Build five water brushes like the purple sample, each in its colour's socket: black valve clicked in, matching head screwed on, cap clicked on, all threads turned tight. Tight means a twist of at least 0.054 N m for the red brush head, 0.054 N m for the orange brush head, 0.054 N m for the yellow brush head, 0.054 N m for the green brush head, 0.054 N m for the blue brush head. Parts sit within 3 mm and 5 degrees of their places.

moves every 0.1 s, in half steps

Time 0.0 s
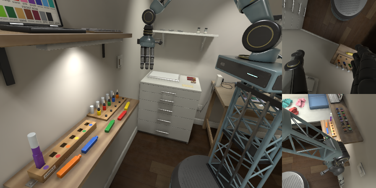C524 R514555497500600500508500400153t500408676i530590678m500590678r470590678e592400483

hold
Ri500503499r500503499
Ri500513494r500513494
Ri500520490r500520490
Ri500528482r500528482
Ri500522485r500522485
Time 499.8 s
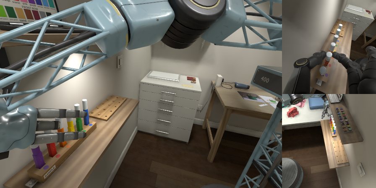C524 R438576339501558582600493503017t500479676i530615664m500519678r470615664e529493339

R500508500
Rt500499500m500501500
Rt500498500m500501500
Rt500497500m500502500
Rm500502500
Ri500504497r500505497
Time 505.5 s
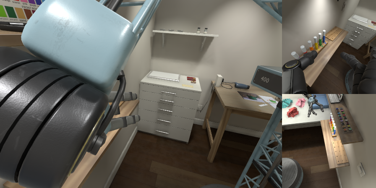C524 R475557331480552583596494527074t500450676i530624657m500547678r470624657e538450352

hold
hold
hold
hold
hold
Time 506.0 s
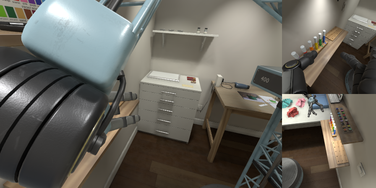C524 R475557331480552583596494527074t500450676i530624657m500547678r470624657e538450352

hold
hold
hold
hold
hold
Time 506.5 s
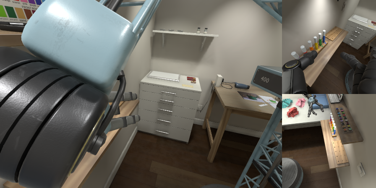C524 R475557331480552583596494527074t500450676i530624657m500547678r470624657e538450352

hold
hold
hold
hold
hold
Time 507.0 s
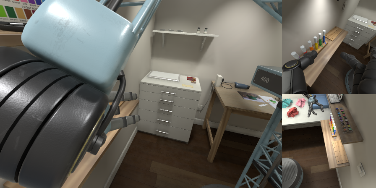C524 R475557331480552583596494527074t500450676i530624657m500547678r470624657e538450352

done
